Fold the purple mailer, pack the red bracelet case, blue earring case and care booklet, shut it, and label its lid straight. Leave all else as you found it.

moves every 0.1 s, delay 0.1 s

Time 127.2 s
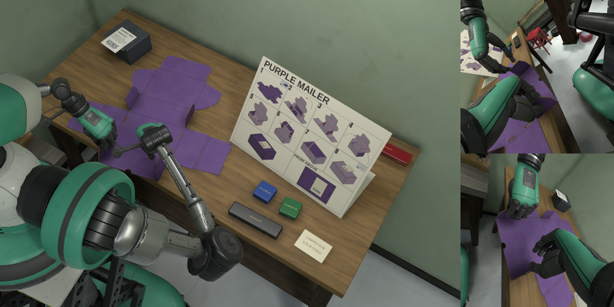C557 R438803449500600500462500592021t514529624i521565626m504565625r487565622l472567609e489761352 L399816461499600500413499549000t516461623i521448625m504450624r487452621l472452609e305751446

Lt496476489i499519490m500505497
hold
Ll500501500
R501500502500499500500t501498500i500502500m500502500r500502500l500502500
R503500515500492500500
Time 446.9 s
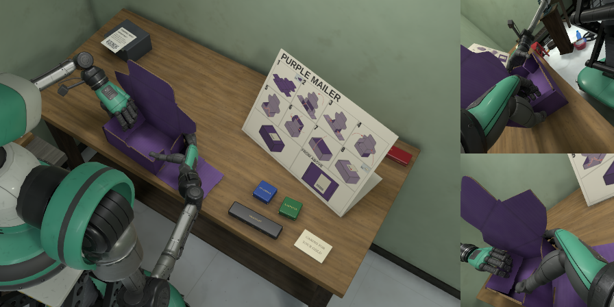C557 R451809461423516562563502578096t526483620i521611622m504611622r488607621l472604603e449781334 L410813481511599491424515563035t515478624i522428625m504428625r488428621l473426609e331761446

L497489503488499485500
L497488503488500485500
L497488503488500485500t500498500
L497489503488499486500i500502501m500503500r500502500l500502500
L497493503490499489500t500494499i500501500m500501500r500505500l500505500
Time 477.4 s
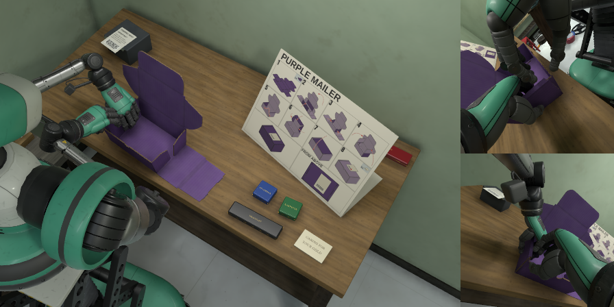C557 R403802473519593533563463569027t515526625i521568625m504569625r487570622l472571609e445773385 L410820485500600500429500570011t516463622i521437625m504438624r488440621l473438609e337759449

Lt502483494i500512496m500507497
Lt501486495i500511497m500506497
Lt501488496i500509497m500505498r500502499
Lt501489496i499510497
Lt501488496i499511497
R500500499 Lt501486495i499512496r500501500
Lt501483494i500513496m501506498
R500500499 Lr500502499
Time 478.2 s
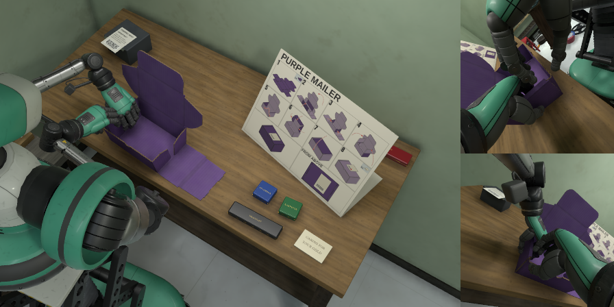C557 R403802472518593533563463569029t515525625i521569626m504569626r487570622l472571609e445773385 L410820485500600500429500570013t515465623i521436625m504438624r487440621l473438609e337759449

Lt501481493i500514495m501507497l500501500
hold
Lt501483494l500501500
R499501501
R498503501 Lt501484495i499513496m500506498
R497505501
R499506501 Lt501485495i499512496r500501500
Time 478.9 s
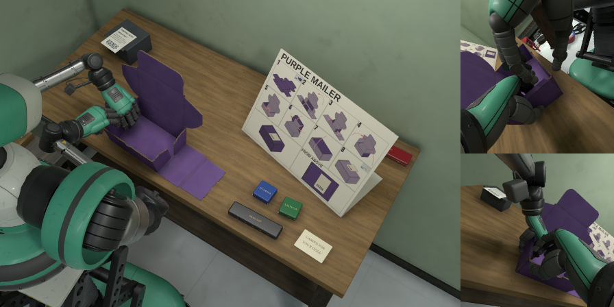C557 R402803472518593533563463569029t515525625i521569626m504569626r487570622l472571609e444773385 L410820486500600500429500570012t515465623i521437625m504438624r487440621l473439609e337759449

R500507500 Lt501486496
R501507499 Lt500489496i499510497m500505498
R502510498 Lt500490497
R503512499 Lt500491497i500509497m500504498
R504513499
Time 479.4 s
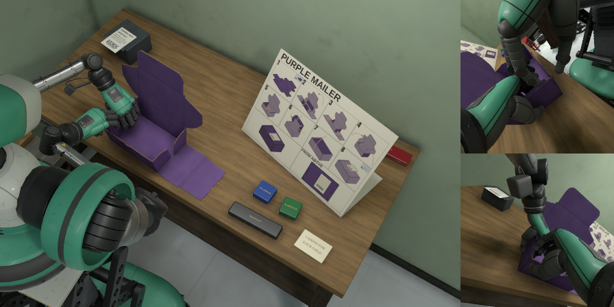C557 R402805472518592535563462568030t515525625i521571626m504569626r487570622l472571609e444774384 L410820485500600500429500570013t515465623i521437625m504438625r487440621l473439609e337759449

Ri500497500 Lt501491498
Ri500496500 Lt501490497
hold
Ri499495500
hold
Ri499494500
Lt502479492i499515495m500507497r501502499
Ri499493499 L500502501t504466483i499522491m501511495r501504499
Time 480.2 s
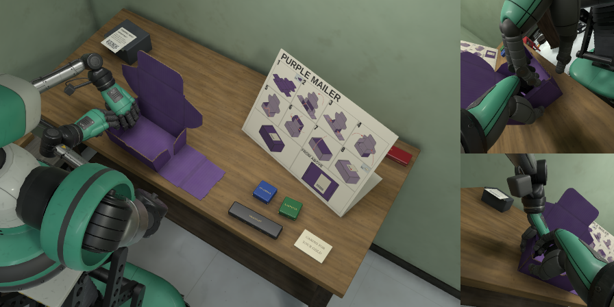C557 R402805472519591536562460568030t514525625i521571626m504569626r487570622l472571609e444774384 L410820485500600500429500570013t515466623i521437625m504438625r487440621l473439609e337759449

L500503501t505463481i499524490m501512495r501504498
Ri499493499 L500503501t505464481i499524490m501512495l500501500
Lr500504499
Ri500493499 Lr500502500
Ri500493499 Li490519491m500507497r500501500
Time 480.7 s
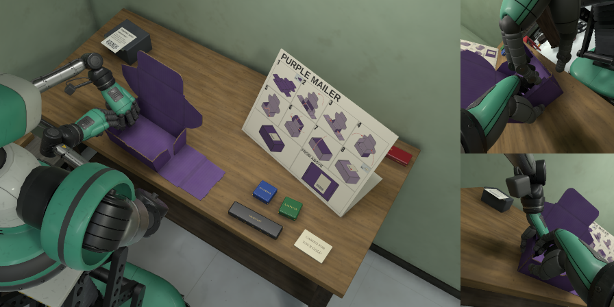C557 R402805472519591536562460568030t514525625i521570625m504569626r487570622l472571609e444774384 L411820486501600501428500570005t518463623i530442624m505443623r488444620l473440609e337759449

Ri500492499 L498503499r500502499
Ri499492499 Li494521490m500508496r500503499
L501503499
hold
Ri499491499
hold
Ri500490499
Lt504468482i503521490r501504498
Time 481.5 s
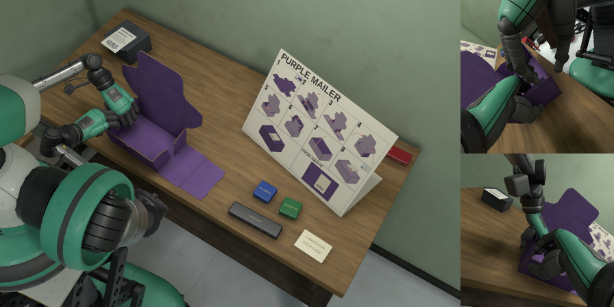C557 R402805472519591536562460568030t514525625i521570626m504569626r487570622l472571609e444774384 L410820486500600501429500570004t515461622i517441624m504442624r488444620l473440609e337759449

Ri500490498
hold
R503513500t501504499i500494499m500499500r500497500l500498500 Li496519491r500503499
R504512500t501509498m500498499
R504512501t501515496i499491498m500496498r500496500l500496500
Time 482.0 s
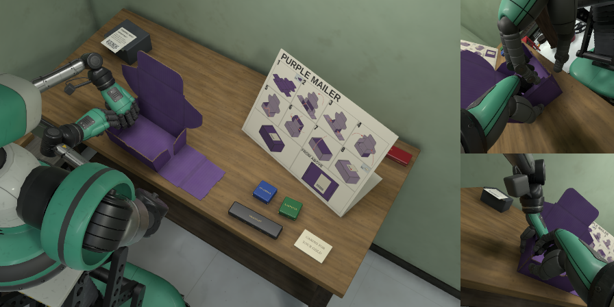C557 R402805472519591536562460567027t515527624i521569625m504568625r487568622l472570609e444774384 L410820486500600501429500570004t516461622i519441624m505443624r488444620l473440609e337759449

R505511502t502521493i499486496m500494498 Lt503468483i502521490r501504498
R506511502t501515495i499487497m500496499r500496500l500495500
R506511502t501507498i500491498m500499500
R507510503t500501500i500494499m500503501 L500503498499501501500i493517492m500506497r500503499
R507510504t500499500i500496499 L499503498
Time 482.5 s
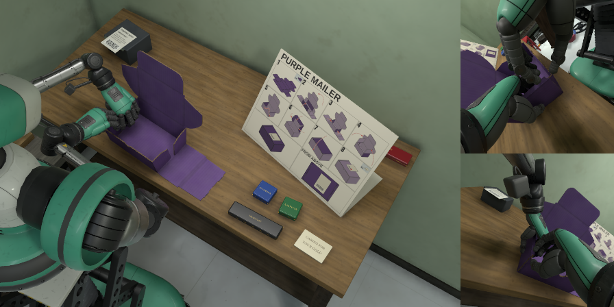C557 R402805473518592535562461568016t515534623i521568625m504563624r487563622l472564609e445774384 L410820486501600501428500570003t518462623i528443624m505444623r489446619l473440609e338758449

R507510504i499496500
Li499520491r500504498
Rt501505499
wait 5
Lt504469484
L502502498t503472487i499517493m500505498
Lt502480491i500513495m500503499r501503499
L503501498t501487495i500508497m500501500r500502499
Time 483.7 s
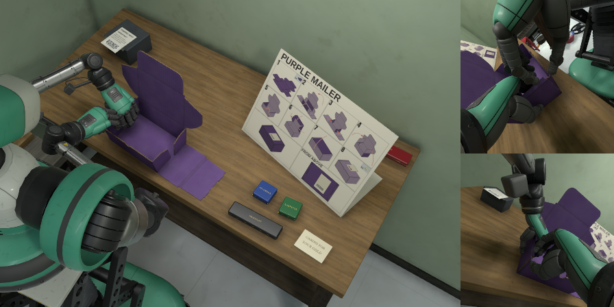C557 R403804473518592535562462568020t515530623i521565624m504565624r487563622l472564609e445774384 L410820486500600500429500570004t515462622i520442624m504443623r488445619l473440609e338758449

L503501497t500495499i500503499m500501500r500501500
L503501497t500499500i499500500m500500499r500499500
L503501497t500499499i500499500m500499500l500498500
L502500498t501498499i500498500m500498500r500498500l500497500
Lt501498499i500498500m500497500r500497500l500497500
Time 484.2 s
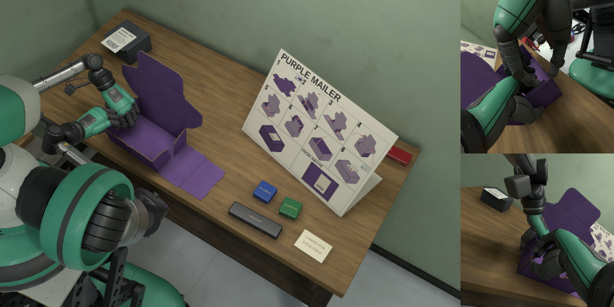C557 R403804473518592535562462568020t515530623i521565624m504565624r487563622l472564609e445774384 L410820485500600500429500570011t514467624i520440625m504442624r488444620l473440609e337759449

Rt500503500r500499500 L502501499l500498500
Lt501496498
Rm500501501l500499500 Li500500499m500501500
Rt500503499i500498500r500499500 Lt502495498
Lt502494498
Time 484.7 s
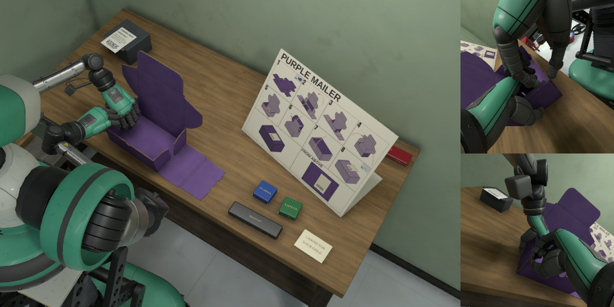C557 R403804473519592535562461568017t515533623i521564624m504564624r487562622l472564609e445774384 L410820485500600500429500570015t514468623i520438624m504439624r488441620l473437609e337759449

Rt500503499m500501500 Lt502497500i501498501m500498501r500499502l500502500
Lt502492498i500502500m500499500
Lt502484496i500506499m500502500
Lt502483495i500507498m500503499
Lt502485496i500505499r500501500
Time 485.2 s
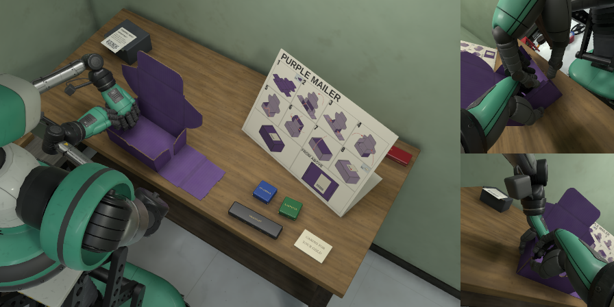C557 R403804473519592535562461568015t515533623i521564624m504563624r487561622l472563609e445774384 L410820485499600500429500570012t514466623i521439624m504440624r488440622l473438609e337759449

Lt502490498i500501500
Lt502496499i500498501m500498501
R506511501 Lt501498499
R506511502 Lt501499499i500498500m500497501
R507512502 Lt501499500i500498500
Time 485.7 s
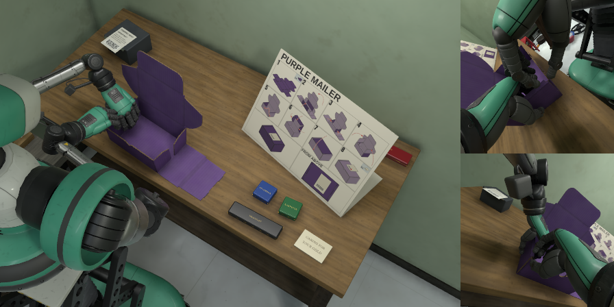C557 R403804474519592535562461568015t515533623i521563624m504563624r487561622l472563609e445774384 L410820485499600500429499570014t514468624i521438625m504439624r488441622l473438609e337759449

R507512503 Lt501499500
Lt501498500
Lt501496499
Li500501500
hold
Lt501495499m500501500
Li500501500
Lt501496499
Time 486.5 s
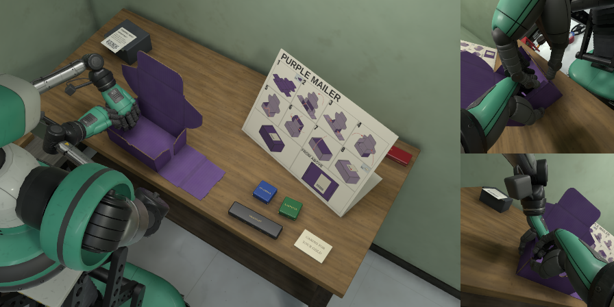C557 R404804474519592536562461568014t515533623i521562623m504562624r487561622l472563609e445774384 L410820485499600499429500570016t514468624i521437625m504438625r488441622l473438609e338759449

Lt501497500
Lt501498500i500499500m500499500
Lt501499500
Lt501497499i500501500
L501501501t501489497i500505499m500502500
L500502501t503478492i500510497m500505498
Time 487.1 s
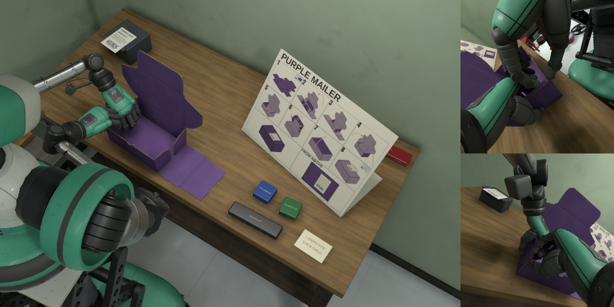C557 R404804474519592536562461568014t515533623i521562623m504562624r487561622l472563609e445774384 L410820485499600499429500570017t515469624i521437625m504438625r488441622l473438609e338759449

L500502501t505466484i499517493m501509496
L501502501t506461479i499518492m501509496
L501502501i499517493m500508497r500501500l500501500
L500502501i499518493m500509497r500502500l500503500
L500503502i499519492m500510496
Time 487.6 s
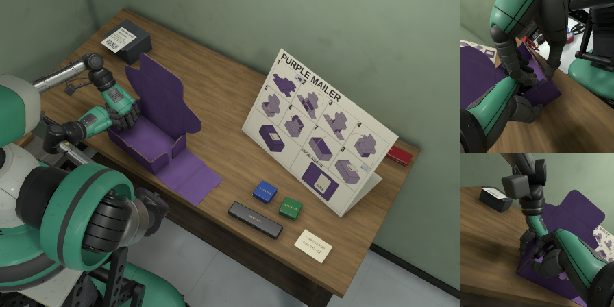C557 R404804474519592535562461568014t516533623i521562623m505561623r487561622l472563609e445774384 L410821485499600500429499570003t514460622i520442624m504442623r488441622l473439609e338758449

R506512502i500499501 L500504502r500502500
Lr500506497
hold
Rl500499500
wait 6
R506513502
R506514502 Lt506467481i503519491m501511495r501504499
hold
R506515502
hold
R506516501
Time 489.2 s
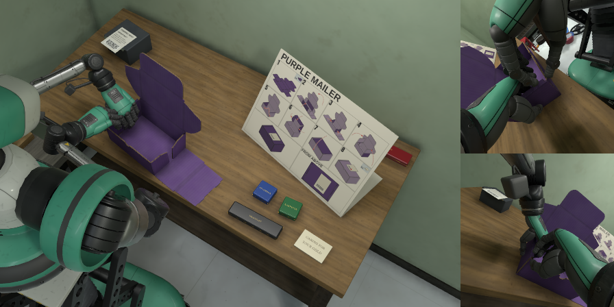C557 R404804474519591536562461568013t516534623i521562624m505561623r487561622l472562609e445774384 L410821485499600500429500571003t513460622i516442623m504443623r488443621l473441609e338758449

hold
hold
R507516502 Lt506467482r500505498
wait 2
L501505503501500500500
hold
L500506503502500501500
hold
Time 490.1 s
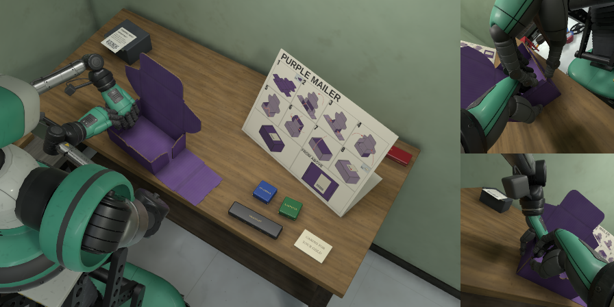C557 R404804474519591536562460568013t516534623i521563624m505561623r487561622l472562609e445774384 L410821485499600500429499571003t513461622i517443623m504443623r487443621l473441609e338758449

L500507503502500501500
Li503519491m501511494r501505498
hold
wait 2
L501505502500499500500t505468483i503519492
L502505502t505471485i503517493m500510495
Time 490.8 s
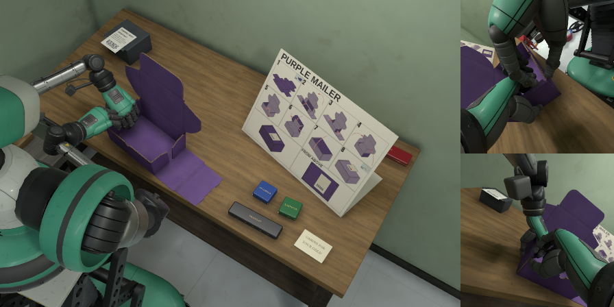C557 R404804474518591536562460567013t516534623i521563624m504561623r487561622l472562609e445774384 L410821485498600502429497571003t514461622i517443623m504443623r487444621l473441609e338758449

L503504501500499499500t504478490i504513495m500508496r500504498
L504503501499499498500t502486495i503509497m500505498r500502499
Rm500503501 L504502500t500495498i499503499m501502499r500501500
L504501499499499499500t499499500i497500500m501499500r500499500
L505500499t499499499i497498500m500498500r500498500l500498500
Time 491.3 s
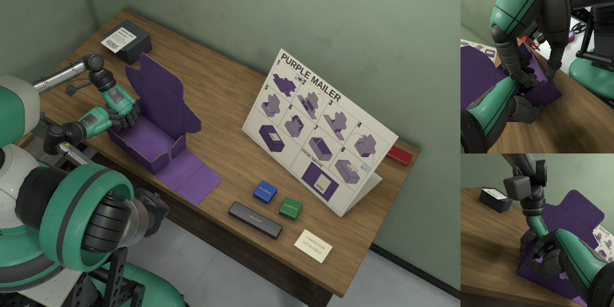C557 R404804474519591536562461567014t516534623i521562623m504562624r487561622l472562609e445774384 L411821485499600500428499570005t514464623i519443623m504443623r487444621l473441609e338759449

L505500499500499498500
L505499499500499498500t500498499i499498500m500498500r500498500l500498500
L505499499499499499500t499500499i498496500m500495500r500495500l500496500
Lt500505500i500492501m500493502r500491500l500491500
L504499500500500499500t500505500i502493501
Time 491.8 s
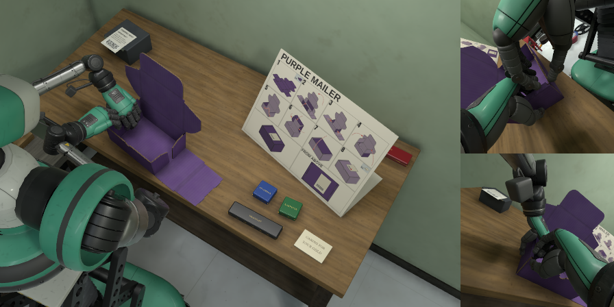C557 R404804474519591536562460567014t516534623i521562623m504563624r487561622l472562609e445774384 L412820484501600499427501568017t514470624i516438624m504438623r487439621l473437609e338759448

L503500501t501504500i502497501m500497502
Li503499501m500499501
Lt501500501m500499501
Li502500500m500499500
hold
Lt500499500
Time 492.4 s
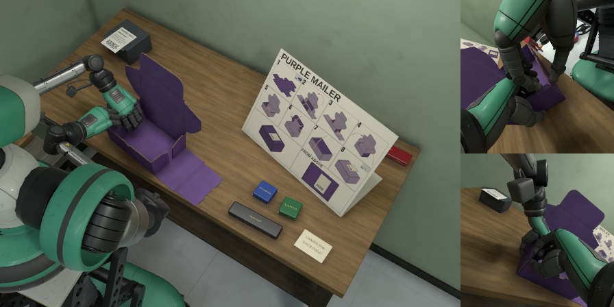C557 R404804474518591536562461567014t516534623i521562623m504563624r487561622l472562609e445774384 L412820484501600499427502568027t515475625i520433625m504433625r487433621l473431609e338759448

L501499502t500501500i500498500m500498500r500497500l499498500
L501492503499500499500
L501483505498501498500t500502500i500498500m500498500r500497500l500497500
L500478506498501498500m500498500
L500476505498501497500t500502500i500499500r500499500l500498500
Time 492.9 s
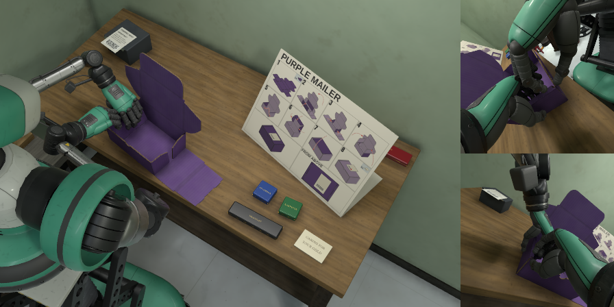C557 R404804474519591536562460568014t516534623i521562623m504564624r487561622l472562609e445774384 L413815484503600497427504569031t515476625i521430625m504430625r487429621l473428609e338759449

L500476504498500497500
L499476505497499498500t500499500i500501500m500501500r500501500l500501500
L497479506497499498500
L494484507498499498500t500497500i500502500m500503500r501502500l500503500
L492492507498500498500t500495499i500502500m500501500r500502500
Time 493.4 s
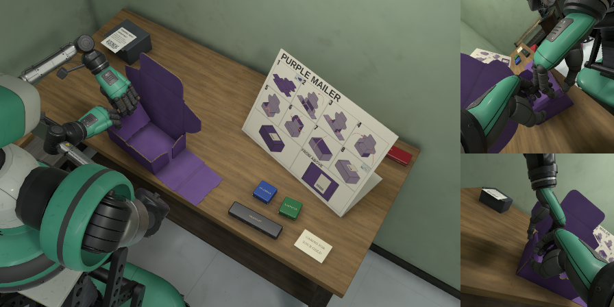C557 R404804474518591536562461568014t516534623i521562623m504564624r487561622l472562609e445774384 L411802486508599493427510568030t515476625i521431625m504430625r487430621l473428609e335756451

L492497507t501487497i500506499m500503499
L493503508t500497500i500501500m500501500
L495507508t500504501
L498507505
hold
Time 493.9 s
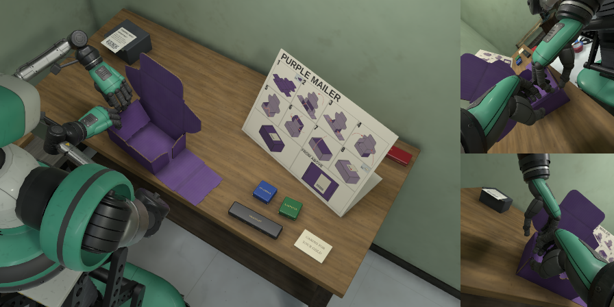C557 R404804474518591536562461568014t516534623i521562623m504564624r487561622l472562609e445774384 L407802489509599492427512568024t515472624i521433625m504432625r487432621l472430609e333755452

Lt500501500
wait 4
L502502504
L502503505
hold
hold
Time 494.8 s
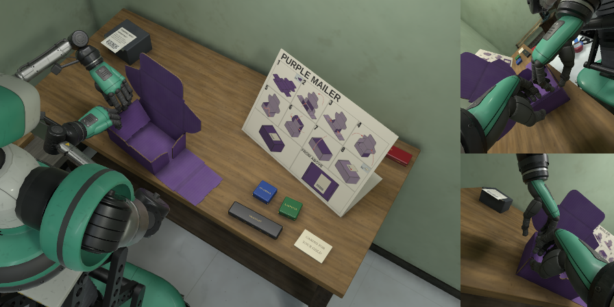C557 R404804474518591536562461568014t516534623i521562623m504564624r487561622l472562609e445774384 L408802489509599492427512568026t515474624i521433625m504432625r487432621l472430609e334755452

hold
L500504503
L500508503
L501510502
L501509502
L501509502
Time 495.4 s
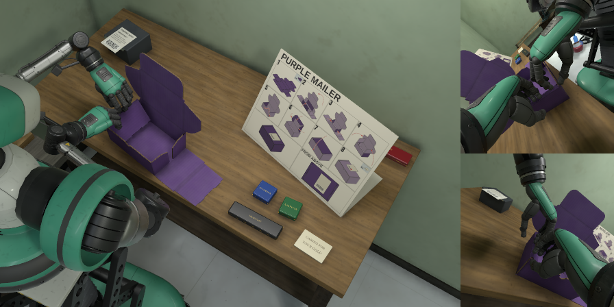C557 R404804474518591536562461568014t516534623i521562623m504564624r487561622l472562609e445774384 L407804489509599492428512568025t515474624i521433625m504432625r487432621l472430609e334756452

hold
hold
R504512501
R503509501 Li500498501
R502506501
R501502500
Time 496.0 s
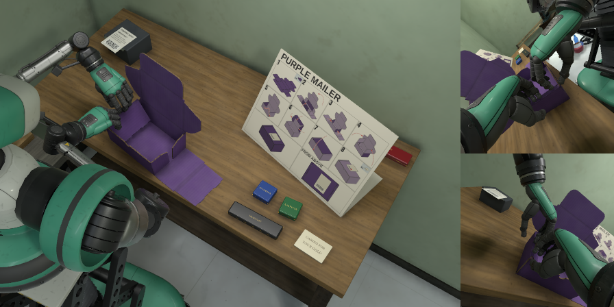C557 R404804474519592535562461568015t516534623i521563624m504564624r487561622l472562609e445774384 L408804489510599491428513568025t515474624i521434625m504433625r487432621l472430609e334756452

R501497499
R501491498 Lm501500500
R501486497t499500500i500501500r500501500l500502500e504498502 Li500497502
R501486496t500495501i500504501m500502501r500505500l500506500e505497502 Li500496502m500499501
R503487495500500501500t500490502i500507501m500505501r500509500l500509500 Li500495502
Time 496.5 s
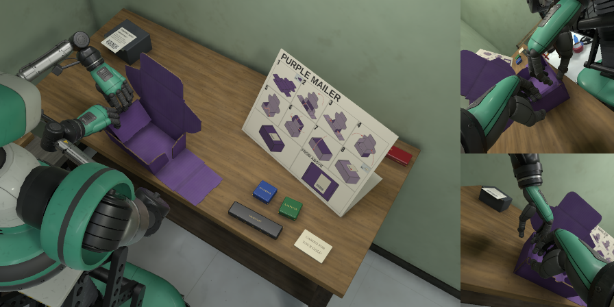C557 R404801472518592533563463569013t515535623i521562624m504564624r487561622l472563609e446773385 L408804490510599491428513568024t515474624i521435625m505433625r487432621l472430609e334756452

R505487493500499502500t500492502i500505501m500503501r500506500l500506500 Li500499500
R512489488499498503500t500492501i500506500m500506500r500507500l500507500 Li500501499
R518491485498497504500t500498500i500501500m500501500r500501500l500502500 Li500502499
R522492483498496505500t500494500i500506500m500506500r500506500l500506500
R524493482498496506500t500498500i500501500m500501500r500501500l500501500 L500500500
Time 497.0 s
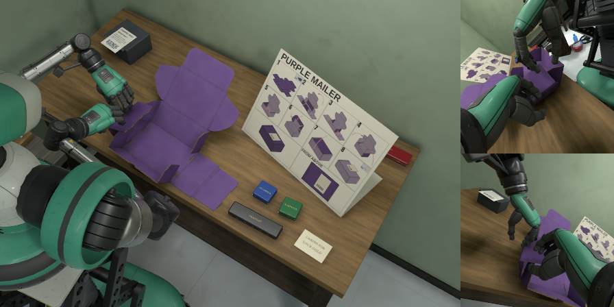C557 R408795467513594533562466571032t515524625i521570625m504571625r487571622l472573609e453774381 L408806490509599492427512568026t515474624i521432626m504432626r487432621l472430609e335756451

R525493481498496506500t500493500i500506500m500506500r500506500l500506500e532499478
R525493481498496506500t500498500i500501500m500501500r500501500l500501500e533496478
R525493481498496506500t500494500i500506500m500506500r500506500l500506500 Lm500500499
R525493482498495506500t500498500i500502500m500501500r500502500l500501500
R525494482499496506500t500494500i500507500m500506500r500506500l501506500
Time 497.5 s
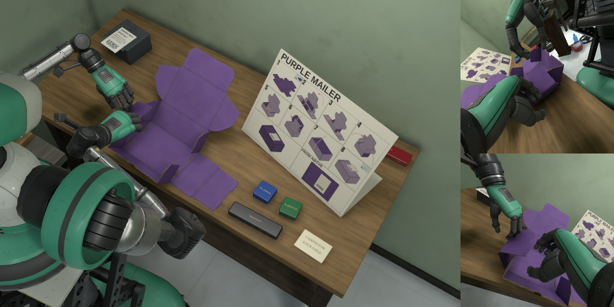C557 R421791457500595530560476577043t515518625i521576625m504576625r487576622l472579609e469773369 L408806490509599492427512568026t515474624i521432626m504433625r487432621l472430609e334756451

R525495483499496507500t500498500i500501500m500501500r500501500l500501500
R525497485500497508500t500494500i500506500m500506500r500506500l501504500
R525498486501497508500t500498500i500501500m500502500r500502500l500501500
R524499487501498509500t500493500i500506500m500507500r500507500l500507500e528478469
R524500488502498509500t500498500i500502500m500502500r500502500l500502500e528474469
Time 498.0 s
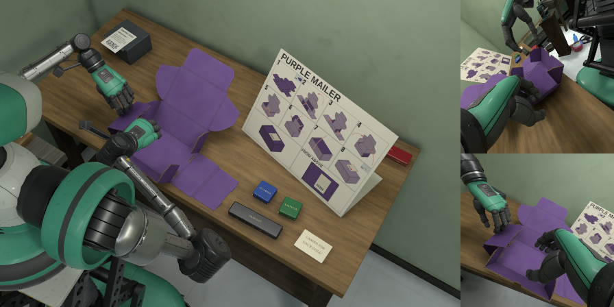C557 R434788448485594529556484581056t515511625i521582626m504582625r487583622l473584609e484766352 L408806490509599492427512568026t515474624i521433626m504433625r487432621l472430609e334756451

R524501490503498510500t500493500i500507500m500507500r500506500l501503500
R524502490503499510500t500497500i500503500m500503500r500503500l500502500
R525501490503499510500t500492500i500507500m500507500r500508500l500507498
R524502490504499511500t500496500i500503500m500503500r500504499l500504499
R524502490504499511500t500493500i500507500m500507500r500507499l500507497
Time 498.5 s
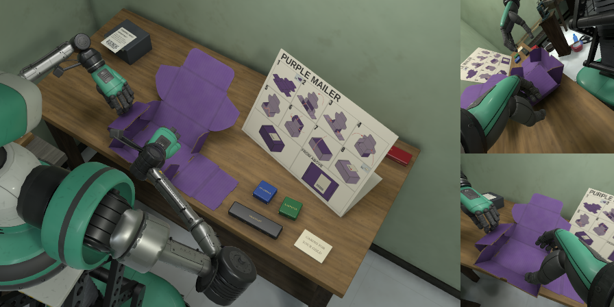C557 R446788443468589533556490582070t515504625i521589626m504590626r487590622l473591609e497751335 L408806490509599492427512568025t515474624i521433625m504433625r487432621l472430609e334756451

R524502490503499510500t500496500i500504500m500504500r500503500l500504498
R524502491503499510500t500494500i500507500m500507500r500506500l499506497
R524502491504499511500i500504500m500504500
R524502491504499511500t500495499i500505499m500506499r500506500l500503499
R523502491503498509500i500503500m500504500
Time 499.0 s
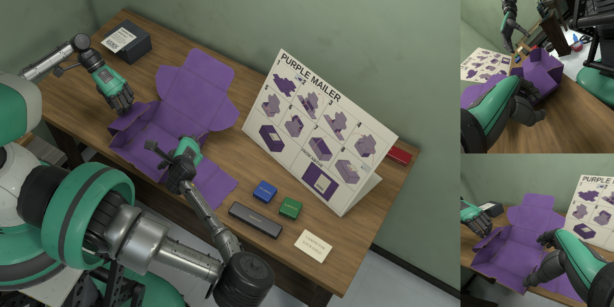C557 R458789438450578538556495583089t515495625i521599626m504599626r487599622l472599605e504730325 L408806490509599492427512568025t515474624i521433625m504433625r487432621l472430609e334756451

R514501494502499506500l500502499
hold
Li500499500
hold
hold
